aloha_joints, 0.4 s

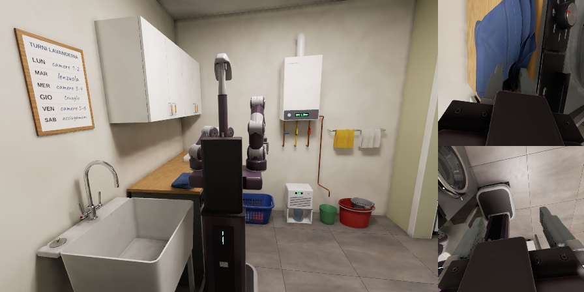R joints 7 -4 19 116 0 49 -8, 352 -228 1123, 1 0 -100, 1 -100 0, 94. L joints -38 42 41 110 93 -58 -67, 336 214 913, 38 77 -50, -10 -51 -86, 27. Torso joints 771. Base. Camera -1168 -159 1484, 97 16 -19, 16 -99 -3
[-0.658, 0.733, 0.715, 1.927, 1.628, -1.013, -1.166, 0.29, 0.129, -0.067, 0.328, 2.018, -0.003, 0.855, -0.133, 1.00, 0.771, 0.000, 0.000, 0.000]

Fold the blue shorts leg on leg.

[-0.666, 0.739, 0.674, 1.938, 1.771, -0.961, -1.230, 0.30, 0.130, -0.067, 0.328, 2.018, -0.003, 0.855, -0.134, 1.00, 0.771, 0.000, 0.000, 0.000]
